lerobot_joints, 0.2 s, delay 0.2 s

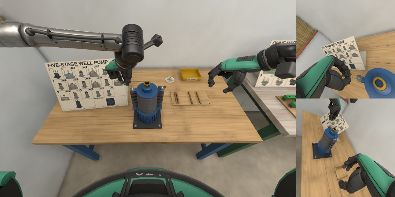R joints 9 65 8 126 84 -80 -12, 398 -270 317, 1 0 -100, 70 71 0, 36, tips 15 21 124, 24 72 126, 6 73 125, -10 40 66, -21 39 60. L joints 105 32 -101 116 67 -103 123, 442 94 302, 0 0 -100, -74 -67 0, 8, tips 16 -35 124, 24 -58 125, 6 -59 125, -10 -43 56, -22 -42 51. Torso joints 330. Base. Head 0 49. Camera 99 -2 620, 62 0 -78, 0 -100 0
{"right_j1.pos": 8.8, "right_j2.pos": 64.7, "right_j3.pos": 8.3, "right_j4.pos": 125.8, "right_j5.pos": 84.1, "right_j6.pos": -79.5, "right_j7.pos": -12.2, "right_grip.pos": 38, "right_thumb_x.pos": 14.7, "right_thumb_y.pos": 21.1, "right_thumb_z.pos": 124.5, "right_index_x.pos": 23.7, "right_index_y.pos": 72.5, "right_index_z.pos": 125.6, "right_middle_x.pos": 6.0, "right_middle_y.pos": 72.5, "right_middle_z.pos": 125.3, "right_ring_x.pos": -9.8, "right_ring_y.pos": 40.3, "right_ring_z.pos": 66.1, "right_little_x.pos": -20.8, "right_little_y.pos": 39.2, "right_little_z.pos": 59.7, "left_j1.pos": 105.4, "left_j2.pos": 32.3, "left_j3.pos": -101.5, "left_j4.pos": 116.1, "left_j5.pos": 67.2, "left_j6.pos": -102.6, "left_j7.pos": 123.4, "left_grip.pos": 9, "left_thumb_x.pos": 15.7, "left_thumb_y.pos": -35.2, "left_thumb_z.pos": 124.1, "left_index_x.pos": 23.8, "left_index_y.pos": -58.0, "left_index_z.pos": 125.4, "left_middle_x.pos": 6.3, "left_middle_y.pos": -59.3, "left_middle_z.pos": 124.8, "left_ring_x.pos": -10.1, "left_ring_y.pos": -43.1, "left_ring_z.pos": 55.8, "left_little_x.pos": -22.0, "left_little_y.pos": -41.9, "left_little_z.pos": 50.7, "t1.pos": 329.5, "forward.pos": 0.0, "left.pos": 0.0, "turn_left.pos": 0.0, "pan.pos": 0.0, "tilt.pos": 48.7}

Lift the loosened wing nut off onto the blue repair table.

{"right_j1.pos": 26.2, "right_j2.pos": 59.5, "right_j3.pos": -13.6, "right_j4.pos": 130.8, "right_j5.pos": 66.8, "right_j6.pos": -81.0, "right_j7.pos": 12.5, "right_grip.pos": 38, "right_thumb_x.pos": 14.7, "right_thumb_y.pos": 20.3, "right_thumb_z.pos": 124.5, "right_index_x.pos": 23.7, "right_index_y.pos": 72.7, "right_index_z.pos": 125.6, "right_middle_x.pos": 6.0, "right_middle_y.pos": 72.7, "right_middle_z.pos": 125.4, "right_ring_x.pos": -9.9, "right_ring_y.pos": 40.4, "right_ring_z.pos": 66.5, "right_little_x.pos": -21.3, "right_little_y.pos": 39.3, "right_little_z.pos": 59.6, "left_j1.pos": 105.9, "left_j2.pos": 60.7, "left_j3.pos": -109.1, "left_j4.pos": 134.7, "left_j5.pos": 51.8, "left_j6.pos": -77.3, "left_j7.pos": 89.1, "left_grip.pos": 0, "left_thumb_x.pos": 17.8, "left_thumb_y.pos": -51.2, "left_thumb_z.pos": 118.7, "left_index_x.pos": 22.4, "left_index_y.pos": -50.6, "left_index_z.pos": 123.0, "left_middle_x.pos": 5.8, "left_middle_y.pos": -51.3, "left_middle_z.pos": 121.1, "left_ring_x.pos": -10.2, "left_ring_y.pos": -43.3, "left_ring_z.pos": 55.7, "left_little_x.pos": -21.6, "left_little_y.pos": -41.9, "left_little_z.pos": 50.6, "t1.pos": 329.6, "forward.pos": -0.1, "left.pos": -0.1, "turn_left.pos": 0.0, "pan.pos": 0.0, "tilt.pos": 48.7}
